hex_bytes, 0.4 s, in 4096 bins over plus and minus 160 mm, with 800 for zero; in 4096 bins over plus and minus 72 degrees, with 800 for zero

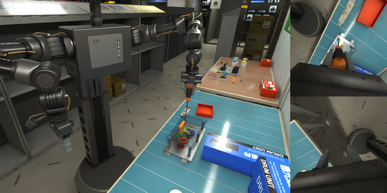R -305 480 522, 0 100 0, -70 0 71, 55. L 261 431 911, 0 100 1, 98 0 -20, 33. Base. Camera 661, 1 45 89, 100 -2 0

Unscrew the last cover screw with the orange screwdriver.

80080080080080080080D80B7FB7FF8117FE2A9FD0800800800
